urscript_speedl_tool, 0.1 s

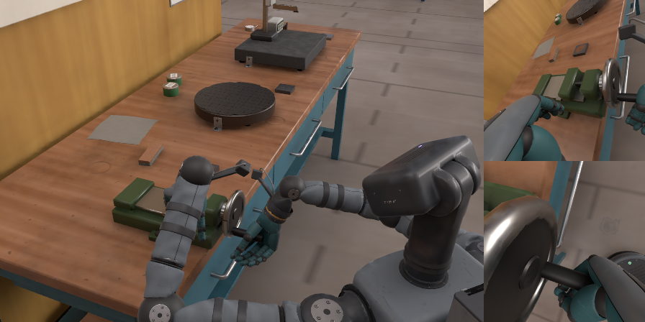R -16 826 894, -73 44 -52, 19 87 46, 0, tips 15 50 120, 23 56 127, 4 45 124, -12 47 122, -27 49 109. L -110 675 842, 0 100 0, 38 0 -93, 96, tips 15 12 123, 21 -106 124, 4 -106 125, -13 -107 122, -28 -104 102. Camera 1711, 0 52 85, 100 0 0

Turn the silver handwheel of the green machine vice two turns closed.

speedl(in_tool([0.009, -0.119, -0.023, 0.00, 0.00, 0.00]), a=5) # right
rq_move(255) # right
set_thumb([0.000, 0.000, 0.000]) # right
set_index([0.000, 0.000, 0.000]) # right
set_middle([0.000, 0.000, 0.000]) # right
set_ring([0.000, 0.020, 0.000]) # right
set_little([-0.001, 0.020, 0.000]) # right
speedl(in_tool([-0.002, 0.004, -0.001, 0.00, 0.00, 0.00]), a=5) # left
rq_move(0) # left
set_thumb([0.000, 0.000, 0.000]) # left
set_index([0.000, 0.000, 0.000]) # left
set_middle([0.000, 0.000, 0.000]) # left
set_ring([0.000, 0.000, 0.000]) # left
set_little([0.000, 0.000, 0.000]) # left
